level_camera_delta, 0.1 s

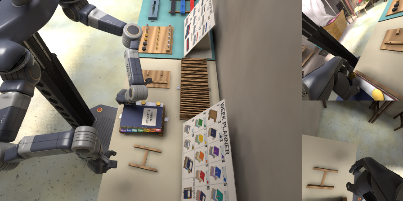R -196 770 226, 34 82 46, -48 57 -66, 29, tips 14 25 124, 23 68 126, 7 69 125, -10 40 66, -22 39 59. L -161 868 556, 1 100 0, 77 -1 -64, 9, tips 21 -30 106, 18 -63 108, 7 -45 63, -10 -43 56, -22 -41 51. Base. Camera 956, -4 84 55, 100 5 0

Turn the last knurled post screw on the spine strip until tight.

R500500500500500500499t500500500i500500500m500500500r500500499l500500500 L499501499500478500505t500504500i500496500m500500501r499500500l501501501 B500500500
